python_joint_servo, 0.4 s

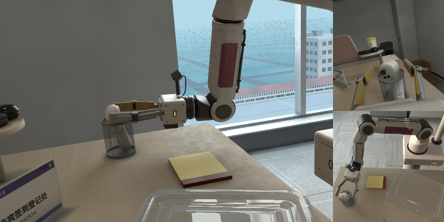R joints 72 68 98 -66 -88 -168, 450 -498 117, 99 -10 6, -10 -100 0, 98. Camera 469 354 325, -17 -95 -25, -97 20 -10
arm.servo_j([1.253, 1.187, 1.717, -1.151, -1.533, -2.929])
arm.gripper.move(0.098)

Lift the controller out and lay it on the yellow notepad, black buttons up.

arm.servo_j([1.273, 1.060, 1.752, -1.283, -1.357, -2.766])
